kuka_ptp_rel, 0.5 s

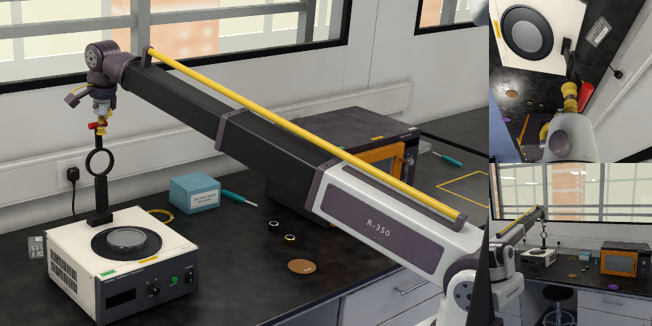R joints -13 102 214 260 -1 -97 76, 977 214 370, 10 0 -100, 88 46 9, 40. Torso joints 663. Camera -461 1000 954, 70 -61 -37, -64 -77 6

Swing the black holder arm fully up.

PTP_REL {A1 0.18, A2 -0.13, A3 3.7, A4 3.7, A5 0.23, A6 -0.25, A7 -0.14}
